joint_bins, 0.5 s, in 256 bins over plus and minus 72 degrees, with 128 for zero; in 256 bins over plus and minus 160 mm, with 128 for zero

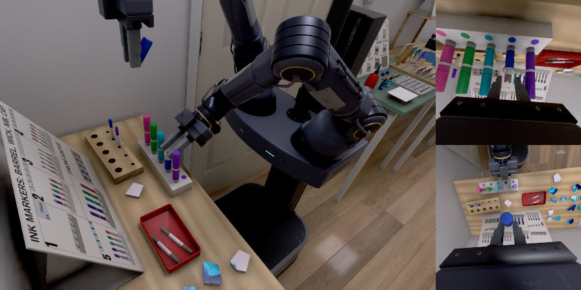R joints -30 43 -14 42 -10 103 22, 551 -81 401, 1 0 -100, 7 100 0, 19. L joints -23 62 28 114 -124 72 133, 470 -81 119, 82 -5 -57, 6 100 0, 28. Torso joints 530. Base. Camera 760 401 631, -54 -54 -65, -77 62 12

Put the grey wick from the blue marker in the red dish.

128 128 128 128 128 128 128 0 128 128 128 128 128 128 128 0 128 128 128 128
